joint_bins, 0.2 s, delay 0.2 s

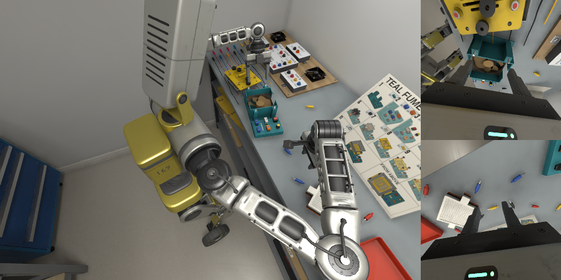R joints 100 71 -90 124 92 -88 74, 384 -271 991, 16 5 -99, 36 93 11, 47. L joints 84 39 -75 72 106 -95 -79, 511 184 980, -16 -37 -91, 92 -40 0, 78. Torso joints 391. Base. Camera -20 -414 1640, 20 52 -83, 86 -49 -10

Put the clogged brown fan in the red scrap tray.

124 107 130 126 123 134 119 110 128 128 128 128 128 128 128 181 128 128 128 128
